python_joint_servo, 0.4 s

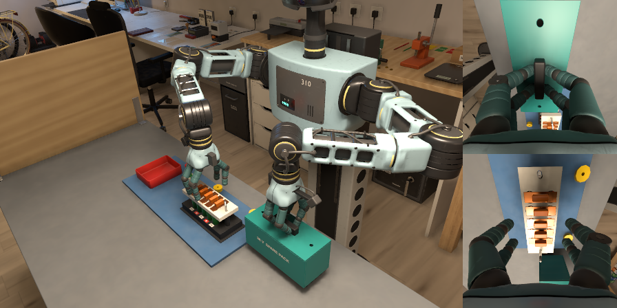R joints 106 11 -102 80 106 -84 -115, 488 5 129, 0 0 -100, -100 -2 0, 77, tips 18 -47 131, 19 46 131, -19 46 131, -19 -46 131. L joints 96 63 -89 111 95 -95 -131, 443 262 134, 0 0 -100, 100 1 0, 9, tips 19 12 130, 19 -13 130, -19 -13 131, -19 12 131. Torso joints 670. Base. Camera 916 725 753, -49 -68 -53, -78 62 -8
right.servo_j([1.842, 0.199, -1.788, 1.396, 1.858, -1.457, -2.006])
right.gripper.move(0.077)
right.move_thumb(0.018, -0.047, 0.131)
right.move_index(0.019, 0.046, 0.131)
right.move_middle(-0.019, 0.046, 0.131)
right.move_ring(-0.019, -0.046, 0.131)
left.servo_j([1.682, 1.105, -1.549, 1.944, 1.662, -1.662, -2.287])
left.gripper.move(0.009)
left.move_thumb(0.019, 0.012, 0.130)
left.move_index(0.019, -0.013, 0.130)
left.move_middle(-0.019, -0.013, 0.131)
left.move_ring(-0.019, 0.012, 0.131)
torso.move(0.670)
base.move(0.000, 0.000, 0.000)

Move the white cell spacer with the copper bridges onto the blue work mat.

right.servo_j([1.842, 0.210, -1.789, 1.407, 1.856, -1.456, -2.006])
right.gripper.move(0.078)
right.move_thumb(0.019, -0.047, 0.131)
right.move_index(0.019, 0.047, 0.131)
right.move_middle(-0.019, 0.047, 0.131)
right.move_ring(-0.019, -0.047, 0.131)
left.servo_j([1.684, 1.095, -1.547, 1.941, 1.664, -1.664, -2.280])
left.gripper.move(0.000)
left.move_thumb(0.019, -0.019, 0.110)
left.move_index(0.019, 0.033, 0.092)
left.move_middle(-0.019, 0.032, 0.091)
left.move_ring(-0.019, -0.034, 0.090)
